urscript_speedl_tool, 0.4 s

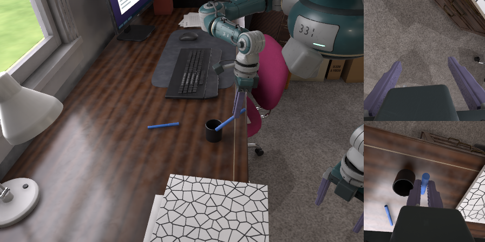R 132 570 709, -13 99 -5, 0 -6 -100, 10. L 316 608 366, 0 100 0, -62 0 78, 80. Camera 1486, -5 64 77, 100 7 0

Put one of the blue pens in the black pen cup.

speedl(in_tool([-0.017, -0.079, -0.029, 0.06, 0.67, 0.22]), a=5) # right
rq_move(255) # right
speedl(in_tool([0.000, 0.000, 0.000, 0.00, 0.00, 0.00]), a=5) # left
rq_move(0) # left
